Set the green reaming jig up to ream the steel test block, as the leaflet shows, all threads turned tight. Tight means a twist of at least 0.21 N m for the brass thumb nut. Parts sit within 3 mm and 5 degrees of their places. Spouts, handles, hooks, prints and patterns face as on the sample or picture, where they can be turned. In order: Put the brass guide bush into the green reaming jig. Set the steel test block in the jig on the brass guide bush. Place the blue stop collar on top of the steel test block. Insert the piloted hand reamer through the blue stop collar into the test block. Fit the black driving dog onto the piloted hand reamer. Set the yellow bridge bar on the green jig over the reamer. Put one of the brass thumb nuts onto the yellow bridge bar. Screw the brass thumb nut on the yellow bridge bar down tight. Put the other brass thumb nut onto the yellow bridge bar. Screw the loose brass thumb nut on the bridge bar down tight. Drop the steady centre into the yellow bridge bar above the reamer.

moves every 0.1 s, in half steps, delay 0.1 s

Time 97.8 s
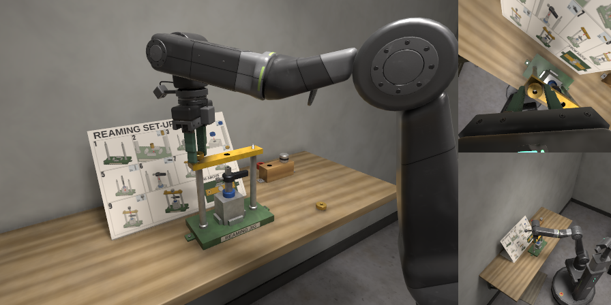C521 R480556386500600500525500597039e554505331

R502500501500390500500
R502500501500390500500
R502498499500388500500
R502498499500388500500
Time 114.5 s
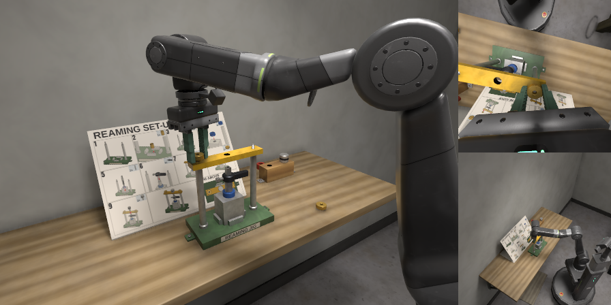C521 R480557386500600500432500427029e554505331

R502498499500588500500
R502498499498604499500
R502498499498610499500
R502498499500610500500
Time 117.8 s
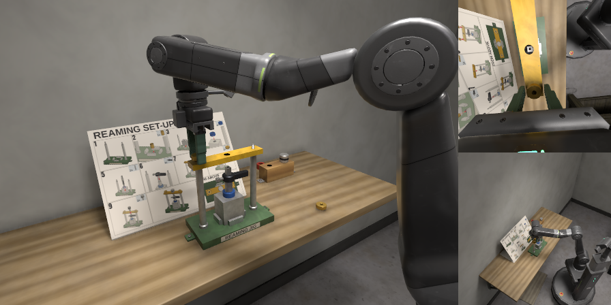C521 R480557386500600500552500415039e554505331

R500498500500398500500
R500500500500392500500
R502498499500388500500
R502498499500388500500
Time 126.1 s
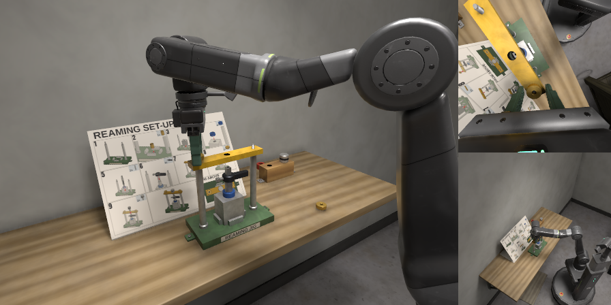C521 R480557386500600500505500400044e554505331

hold
R502500501
hold
R502496501499500502506
R502480499499498502500
R508464500500492500500
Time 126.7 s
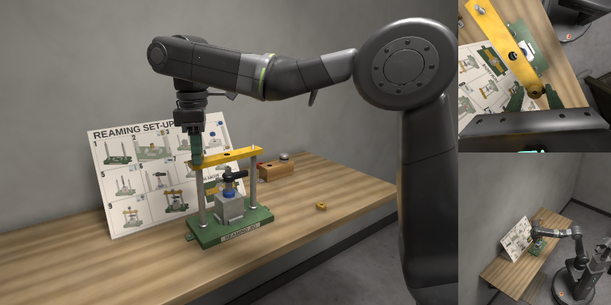C521 R480557386500600500506500400044e554505331

R532456505500480500500
R557454513500466500500
R582454519500454500500
R594460522500444500500
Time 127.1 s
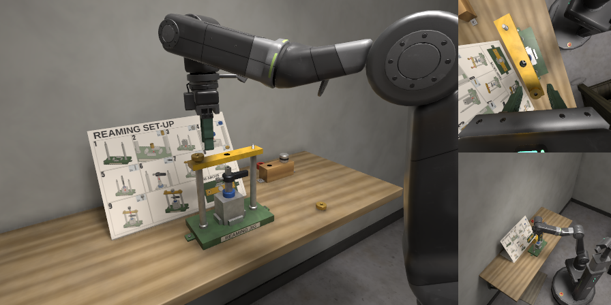C521 R488547388500600500525500403050e558503331

R601472526500436500500
R605490527501432498500
R604508529501430498500
R602524529500428500500
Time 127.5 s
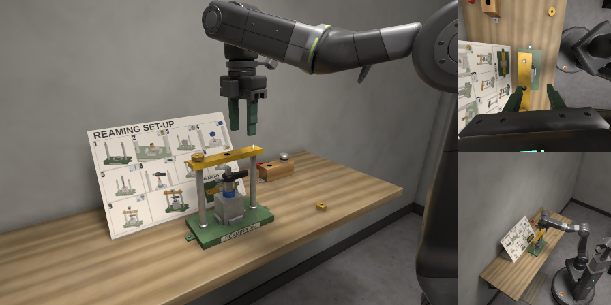C521 R510543394500600500567500426050e571500327

R598538528500426500500
R592550526501424498500
R587560524501424498500
R581568522500424500500
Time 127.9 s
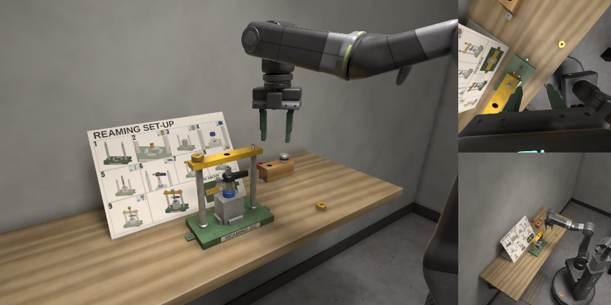C521 R531552400500600499596500473050e580498323

R577574521502424501500
R573578520502424499500
R570580517501426498500
R566584518500428500500
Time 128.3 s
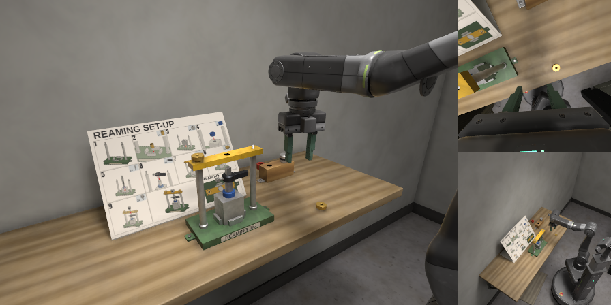C521 R547569405500600500596500529050e584498321

R562586517502432501500
R560586516502436499500
R556584515501442498500
R550580513500448500500
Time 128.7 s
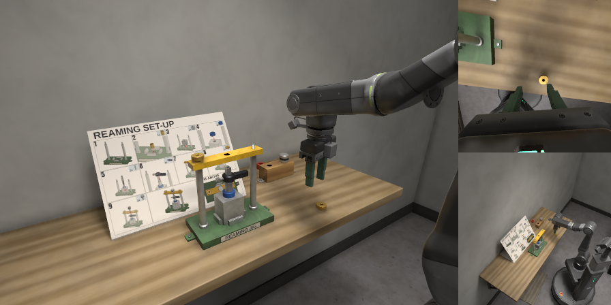C521 R560588408500600500570500571050e584498324

R533566508500464500500
R514546502502480499500
R504524499502490499500
hold
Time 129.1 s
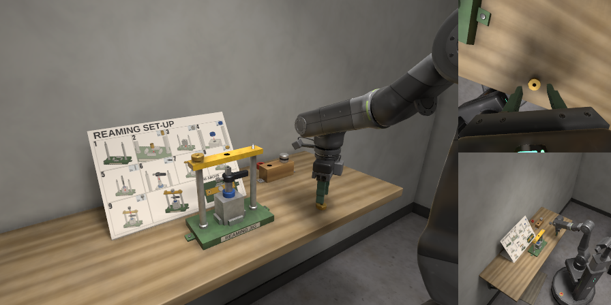C521 R566601410500600500552500586050e583499330

R500500500500500500500
hold
R500502500
R500516500
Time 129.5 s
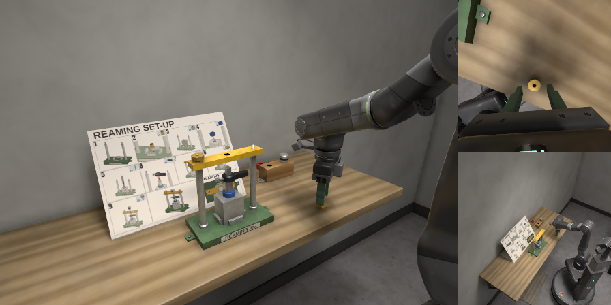C521 R566602410500600500551500586050e582499331

R500532500
R500536500
R501528498
R501514498
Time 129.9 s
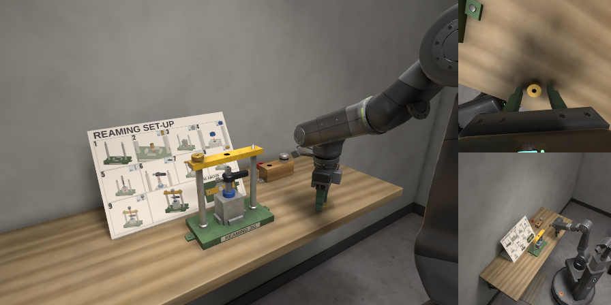C521 R566608410500600500551500586050e581499334

R501504498
hold
R501500498500500500460
R500500500500500500460
R500500500500500500460
hold
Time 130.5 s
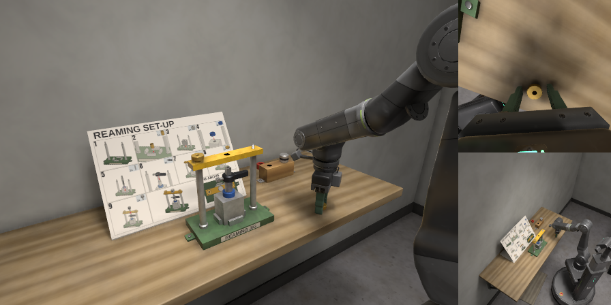C521 R566609410500600500551500586050e581500335

hold
R502498499500500500469
hold
hold
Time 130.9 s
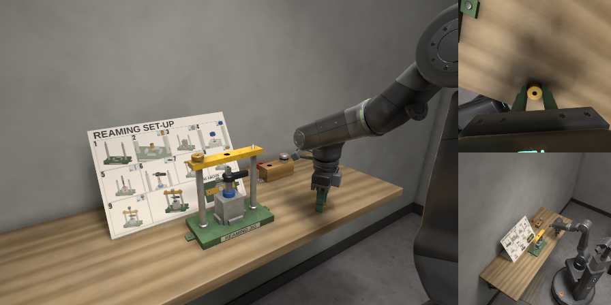C521 R566609410500600500551500586028e581500335

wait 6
R499498498
hold
hold
hold
R501482498
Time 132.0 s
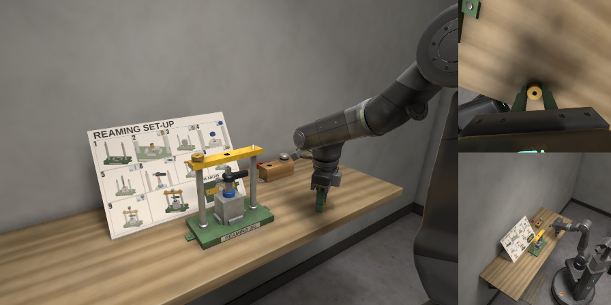C521 R566609410500600500551500586028e581500334

R498462499500498500500
R490444499500480500500
R477434499500460500500
R465426500500442500500
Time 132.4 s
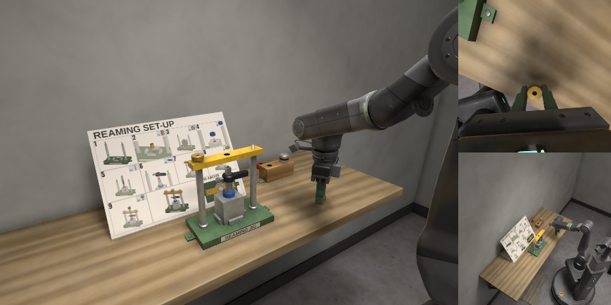C521 R564600410500600500542500591028e582499331

R458424500500432500500
R457426497500428500500
R459430498499426502500
R459434496499426502500
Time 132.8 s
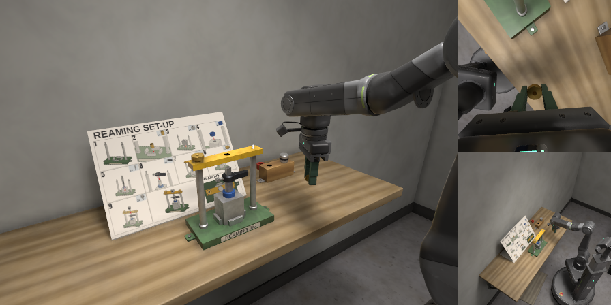C521 R555584410500600500492500600028e583498326

R460438494500426500500
R462438495500426500500
R462440495500428500500
R460440494500428500500
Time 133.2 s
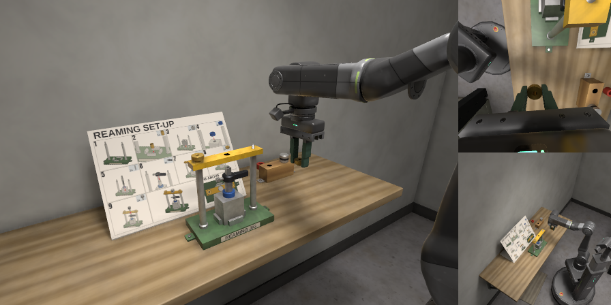C521 R546570409500600500440500580028e582498325

R461440492500426500500
R459442492499426502500
R457442491499426502500
R452442492500426500500
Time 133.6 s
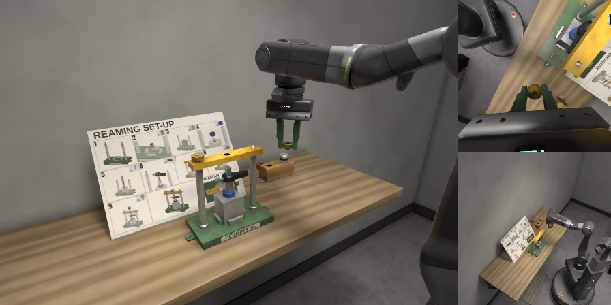C521 R537558408500600500407500536028e580498326

R446446492500426500500
R437454494499428502500
R431464494499432502500
R436486497500442500500
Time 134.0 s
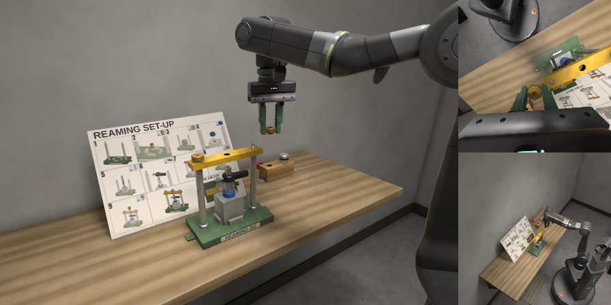C521 R524547406500600500402500481028e576499329

R448506499500454500500
R471522500499468502500
R492530500499480502500
R502520499
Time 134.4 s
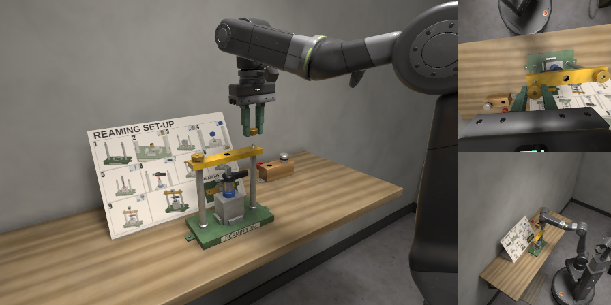C521 R514549406500600500412500452028e569501332

R502506499500498500500
hold
hold
R503512497502500501500
R505524497
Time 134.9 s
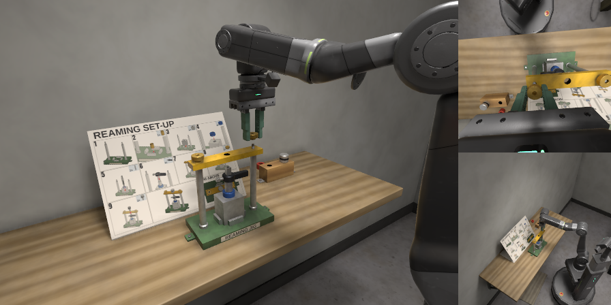C521 R514551406500600500413500450028e570501332

R505526497
R502522499
hold
R502504499
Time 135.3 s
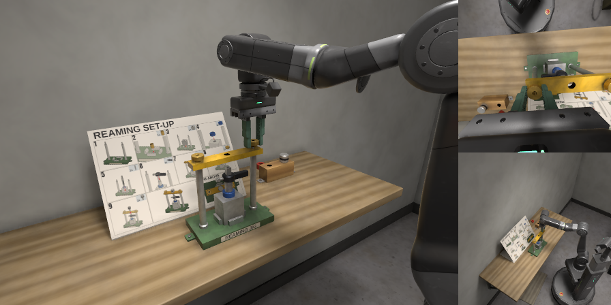C521 R515556406500600501413500450028e570500331

hold
hold
R501504498500528500500
R501504498500560500500
R501504498500584500500
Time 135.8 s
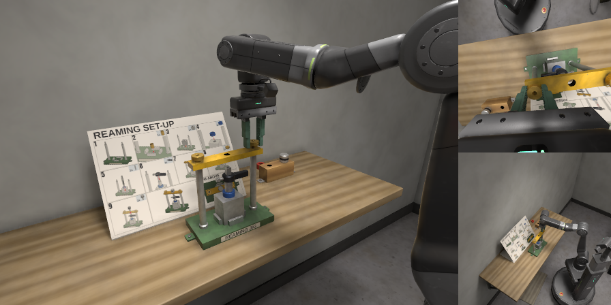C521 R515556406500600501407500463028e570500331

R502504499500600500500
R502504499500608500500
R502504499500608500500
R502504499500608500500
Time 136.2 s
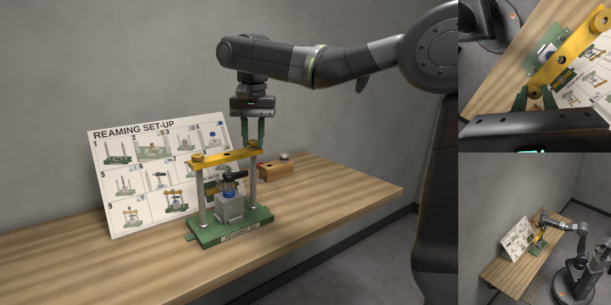C521 R514556406500600501406500535028e570500331

R502504499500608500500
R502504499498608499500
R502504499498608499500
R505504497500608500500
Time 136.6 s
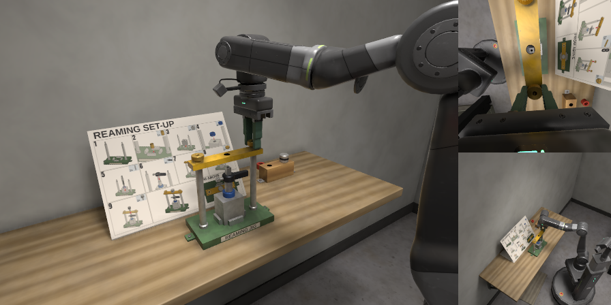C521 R514556406500600500460500592028e570501332

R505504497500608500500
R505504497498608499500
R503504497498608499500
R503504497498608499500
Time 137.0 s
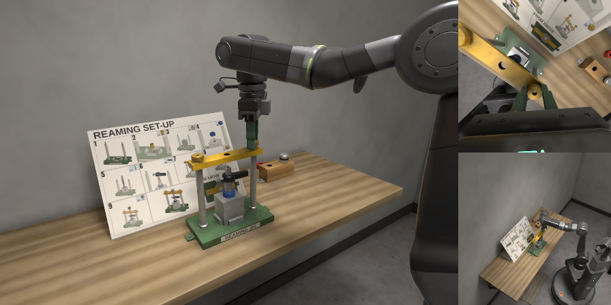C521 R514556406500600500538500592028e570501332

R503502497498608499500
R504502495498608499500
R504502495499608502500
R504502495499608502500
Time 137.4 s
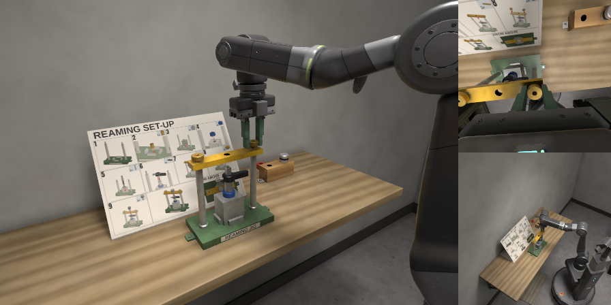C521 R514556406500600500593500537028e570501332

R504502495498608501500
R504502495498608501500
R502502494498608499500
R502502494498608499500
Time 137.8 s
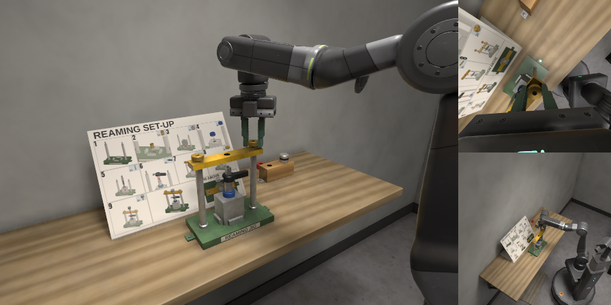C521 R515556406500600500591500459028e570501332

R501502496499608502500
R501502496499608502500
R501502496500606500500
R501502496500592500500
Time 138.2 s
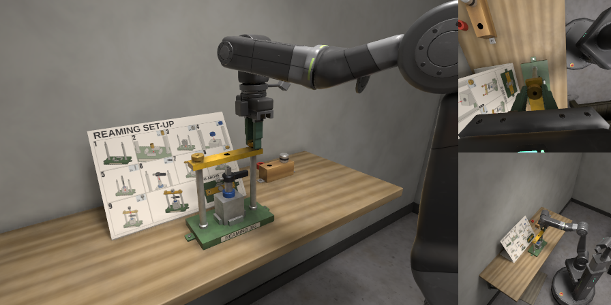C521 R515556406500600500534500406028e570501332

R501502496499574502511
R501502496499542502500
R501502498500516500500
hold
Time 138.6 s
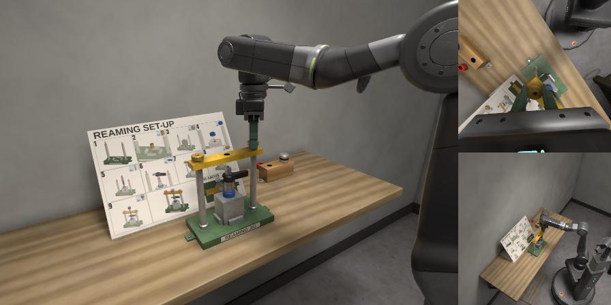C521 R515556406499600501490501400028e571500331

hold
hold
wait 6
R504498499500470500500
R504498499500438500500
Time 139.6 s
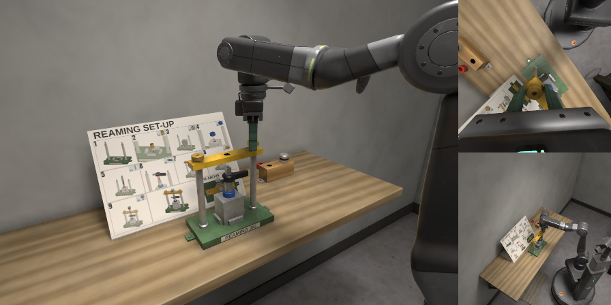C521 R515557406500600501489500401039e570500332

R502500499500414500500
R501500498500398500500
R501500498500392500500
R502498499500392500500
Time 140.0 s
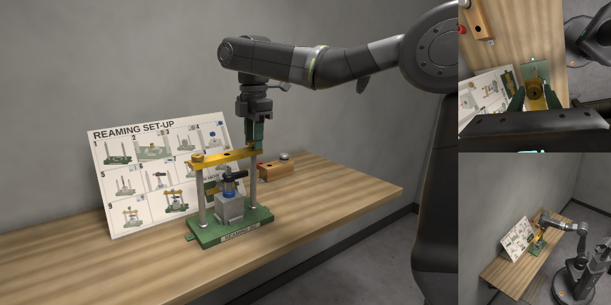C521 R515557406500600500548500412039e570500332

R502498499500392500500
R502498499500390500500
R502500499500390500500
R502500501500392500500
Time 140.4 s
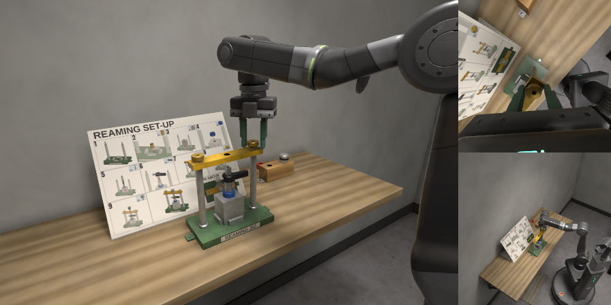C521 R515557406500600500597500475039e570501332

R502498501500392500500
R502498499500392500500
R502498499500390500500
R502498499500390500500
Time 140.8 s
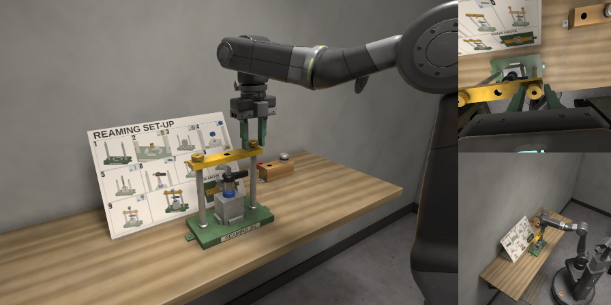C521 R515557406500600499584500554039e570501332

R501500498500392500500
R501500498500392500500
R502498499502390501500
R502498499501390502500
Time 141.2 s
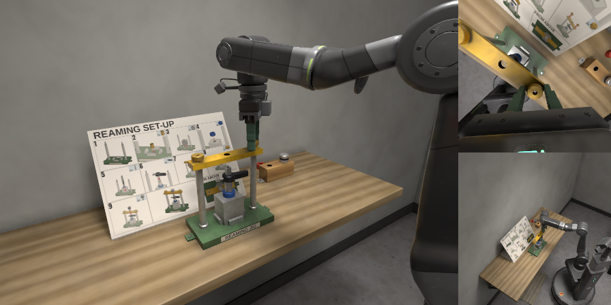C521 R515557406500600499518500598039e570501332

R502498499500392500500
R502500501500392500500
R502500499500390500500
R502498499500390500500
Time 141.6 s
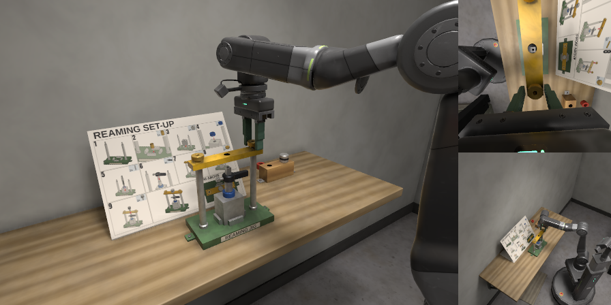C521 R515557406500600500440500580039e570501332

R502498499500392500500
R502500501500392500500
R502500499500392500500
R502498499499394502500
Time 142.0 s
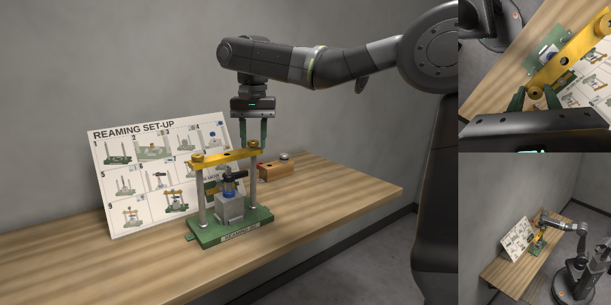C521 R515557406500600500401500510039e570501332

R502498499499406502500
R502498499500426500500
R501500498500458500500
hold
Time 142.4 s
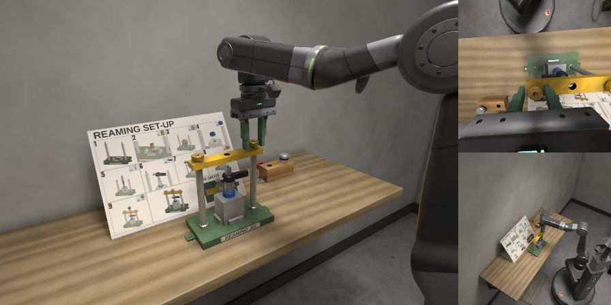C521 R515557406500600500417500445039e570501332

hold
R502498501502500501461
hold
R502498499500500500500
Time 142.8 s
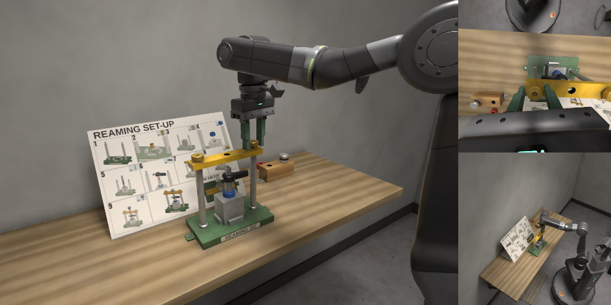C521 R515557406500600500420500439039e570501332

hold
hold
hold
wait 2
R502500499500530500500
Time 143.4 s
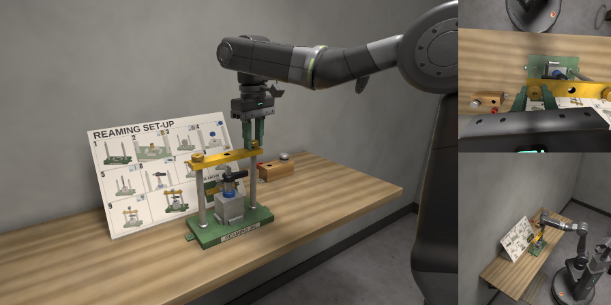C521 R515557406500600500421500439029e570501332

R502500499500562500500
R502500499500584500500
R502500499500598500500
R502500499500606500500
